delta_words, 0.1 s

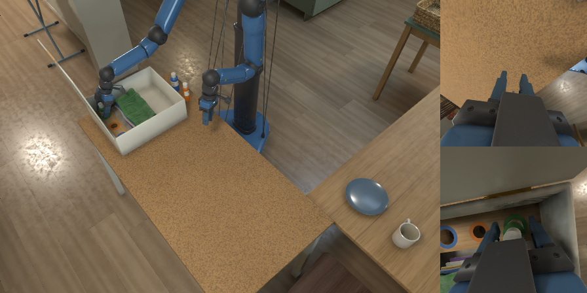R -640 1333 1219, -31 91 -25, -63 0 77, 64. L -87 1239 1068, -11 97 -24, 42 26 87, 30. Base. Camera 1408, -2 81 59, 100 2 0

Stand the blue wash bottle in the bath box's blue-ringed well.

R right 6 up 23 away 5 tipaway 0 L right 0 B500500500
